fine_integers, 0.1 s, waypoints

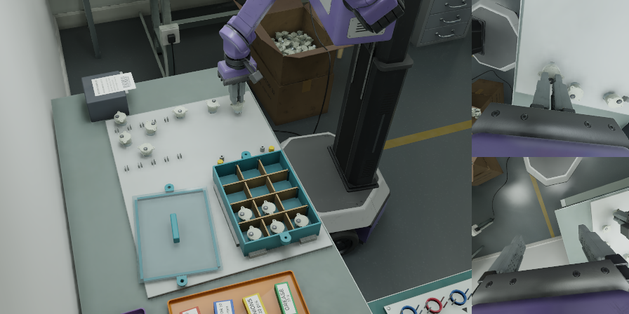R 331 -75 273, 0 0 -100, 0 100 0, 94. L 402 175 63, 0 0 -100, 98 20 0, 10. Base. Camera 646 1285 1036, -15 -67 -73, -98 20 1
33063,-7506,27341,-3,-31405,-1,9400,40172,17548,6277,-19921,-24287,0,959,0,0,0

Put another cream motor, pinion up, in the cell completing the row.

32960,-7502,27391,-3,-31413,-2,9400,39729,20596,10566,-16978,-26426,-4,0,4,-1,1
